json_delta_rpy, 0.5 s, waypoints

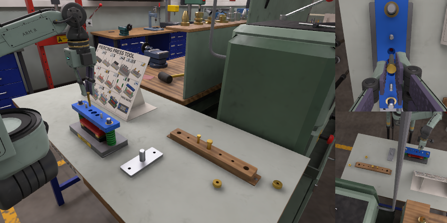R 512 255 195, 0 0 -100, 100 -1 0, 11. Base. Camera 198 -429 485, 65 60 -47, 68 -73 2

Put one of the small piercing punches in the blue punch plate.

{"arm": {"position": {"x": -0.6, "y": 2.5, "z": -12.3}, "rotation": {"roll": 0.1, "pitch": 0.1, "yaw": 0.0}, "grip": 0.00}, "base": {"forward": 0.4, "left": 0.3, "turn_left": 0.0}}
